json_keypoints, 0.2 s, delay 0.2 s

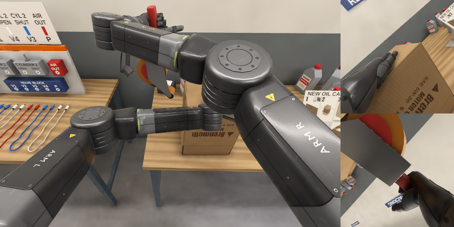R 623 -17 1322, 25 -97 -2, 94 25 -24, 11, tips 4 14 126, 20 41 65, 5 40 65, -10 34 62, -20 33 60. L 552 -198 1034, 39 -17 -91, -83 36 -42, 31, tips 56 -104 74, 27 -144 96, 5 -155 101, -18 -146 97, -40 -123 85. Base. Head 0 43. Camera 75 1 1482, 72 0 -69, 0 -100 0
{"right": {"points": [593.0, 99.3, 1323.9, 608.9, -20.6, 1325.4, 637.8, -12.9, 1318.0], "thumb": [3.5, 14.3, 126.2], "index": [20.4, 40.6, 65.1], "middle": [5.4, 39.7, 64.6], "ring": [-10.0, 34.3, 61.8], "little": [-19.9, 33.2, 60.3]}, "left": {"points": [505.3, -176.9, 1142.4, 530.6, -188.6, 1022.9, 572.9, -206.7, 1044.5], "thumb": [56.3, -103.6, 74.5], "index": [27.1, -144.2, 96.3], "middle": [4.7, -154.6, 100.9], "ring": [-17.6, -145.9, 96.7], "little": [-39.9, -123.2, 85.2]}, "base": [0.0, 0.0, 0.000], "head": [-0.001, 0.759]}

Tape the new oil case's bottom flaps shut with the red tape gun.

{"right": {"points": [592.9, 114.5, 1252.0, 615.1, -3.6, 1259.7, 633.8, 1.3, 1254.5], "thumb": [3.1, 21.5, 126.3], "index": [20.7, 42.8, 59.7], "middle": [4.6, 41.9, 58.0], "ring": [-11.3, 36.4, 55.1], "little": [-18.5, 35.9, 54.7]}, "left": {"points": [507.8, -177.1, 1136.8, 530.9, -187.0, 1017.0, 572.0, -204.3, 1036.2], "thumb": [57.8, -102.1, 76.1], "index": [26.1, -139.4, 101.1], "middle": [3.8, -150.3, 104.8], "ring": [-17.5, -143.7, 97.7], "little": [-39.9, -123.2, 85.5]}, "base": [0.0, -0.1, 0.000], "head": [-0.004, 0.759]}
